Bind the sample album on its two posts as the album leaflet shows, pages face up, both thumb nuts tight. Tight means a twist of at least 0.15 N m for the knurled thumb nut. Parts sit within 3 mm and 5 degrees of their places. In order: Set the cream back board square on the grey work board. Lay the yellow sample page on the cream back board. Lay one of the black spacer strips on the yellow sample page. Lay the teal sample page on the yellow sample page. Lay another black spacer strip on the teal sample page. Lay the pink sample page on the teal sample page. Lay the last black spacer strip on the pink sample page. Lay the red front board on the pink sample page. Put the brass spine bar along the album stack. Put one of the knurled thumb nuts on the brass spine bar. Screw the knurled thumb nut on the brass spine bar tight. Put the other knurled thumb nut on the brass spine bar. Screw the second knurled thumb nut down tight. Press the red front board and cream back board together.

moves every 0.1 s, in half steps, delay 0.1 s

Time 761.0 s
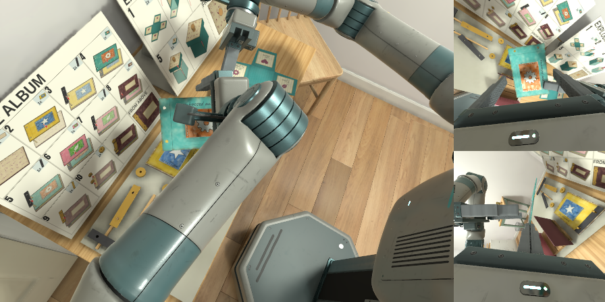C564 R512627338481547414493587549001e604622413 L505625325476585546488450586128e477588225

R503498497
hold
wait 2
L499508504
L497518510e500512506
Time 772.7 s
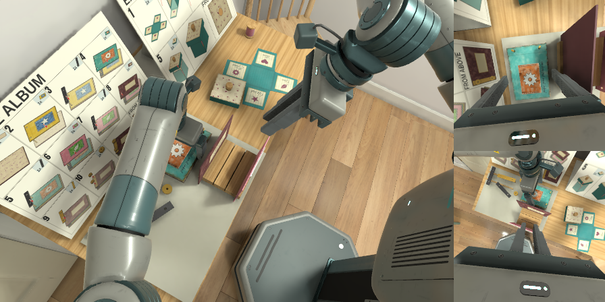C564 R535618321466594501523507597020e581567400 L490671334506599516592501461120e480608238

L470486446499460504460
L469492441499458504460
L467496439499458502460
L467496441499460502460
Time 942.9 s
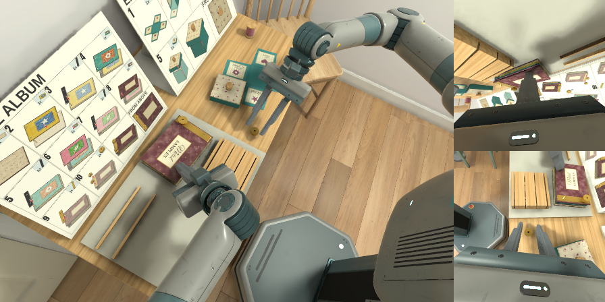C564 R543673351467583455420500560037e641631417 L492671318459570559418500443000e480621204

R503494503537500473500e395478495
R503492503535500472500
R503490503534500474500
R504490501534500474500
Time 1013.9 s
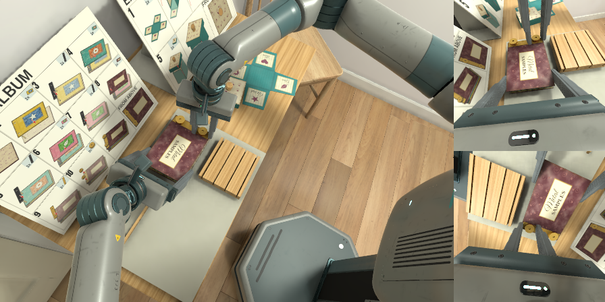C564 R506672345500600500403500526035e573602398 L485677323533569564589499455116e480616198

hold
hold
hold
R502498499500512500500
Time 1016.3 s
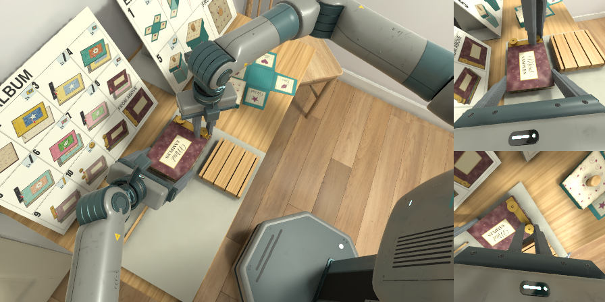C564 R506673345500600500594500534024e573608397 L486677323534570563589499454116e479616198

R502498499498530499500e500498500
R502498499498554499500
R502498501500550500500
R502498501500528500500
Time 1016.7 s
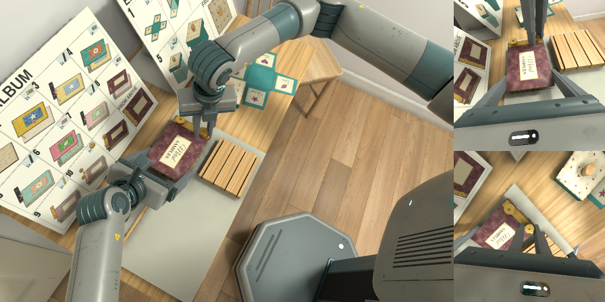C564 R506673345500600500599500515024e573608397 L485677323533570564589499454116e479615198

hold
hold
hold
R502498499500500500512
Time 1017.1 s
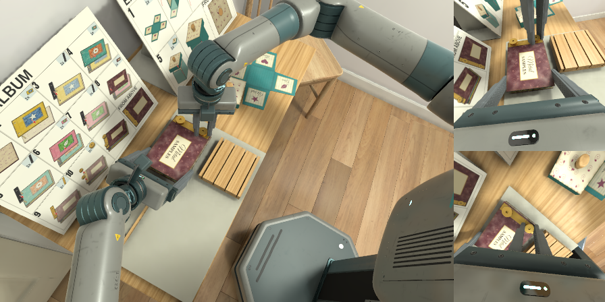C564 R506673345500600500600500508023e573608397 L485677323533570564589499455116e479615198

hold
hold
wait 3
R502488501 L502498501501500502512
R504474501500500500525
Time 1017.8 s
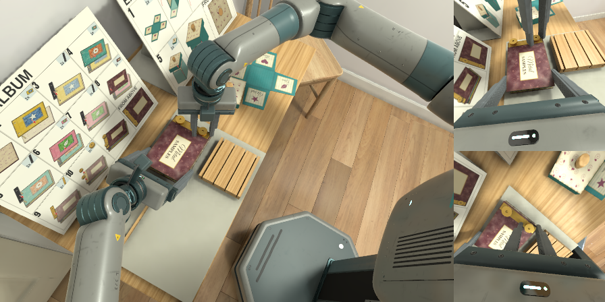C564 R506673345500600500600500508035e573608397 L485677323533569564589499455116e479615198

R512456503
R523442507
R540432511 L502492499
R553428517 L501484498
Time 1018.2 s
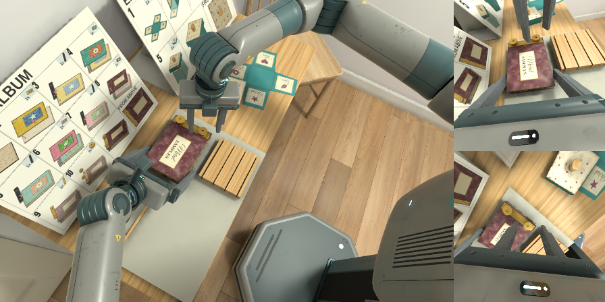C564 R507666345500600500600500508060e574605398 L485677323533569564589500455128e480615198

R563428520 L499468496
R565430520 L500450492
R555440518 L500434479
R544452512 L499426466
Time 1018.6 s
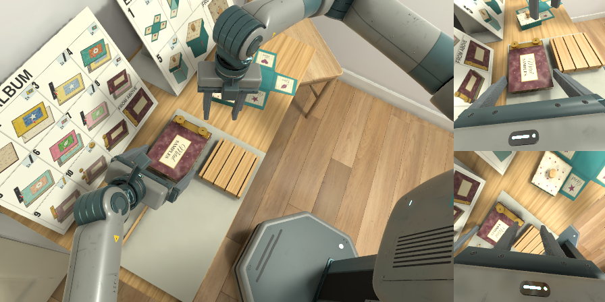C564 R517654349499600500600501508060e581598404 L485672323533569564589500455128e479613196

R527472508 L499422452
L497422445
L498430449
L501446461
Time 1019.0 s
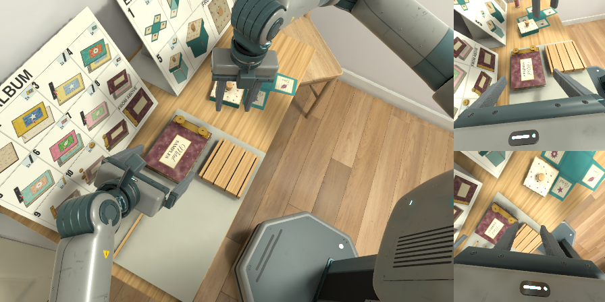C564 R523648350499600500600501508060e585595407 L484659315532570564589500455128e480606188

L502468478
hold
L503496497
hold
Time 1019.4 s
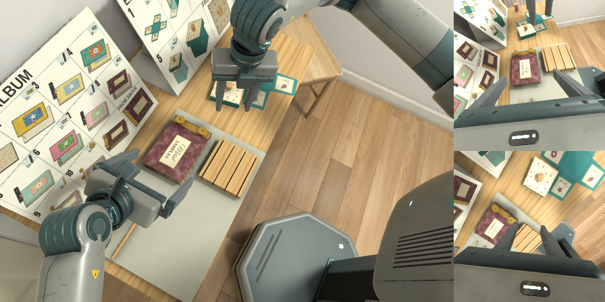C564 R523648350500600500600500508060e585595407 L484652310532569564589500455128e481603183

hold
hold
hold
hold
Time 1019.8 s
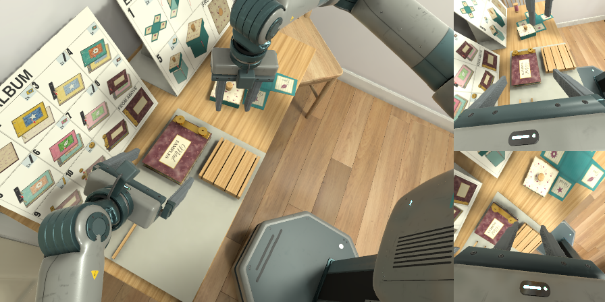C564 R523648350500600500600500508060e585595407 L484652310533569564589500455128e481603183

L502498501
hold
hold
hold
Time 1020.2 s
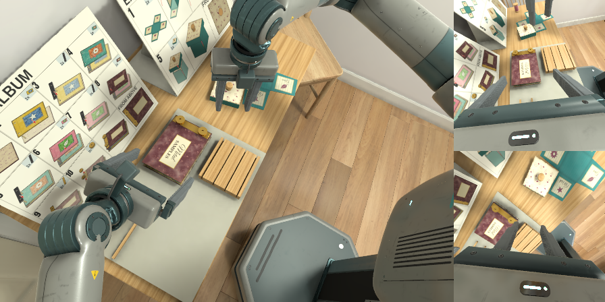C564 R523648350500600500600500508060e585595407 L484652310533569564589500455128e481603183

done
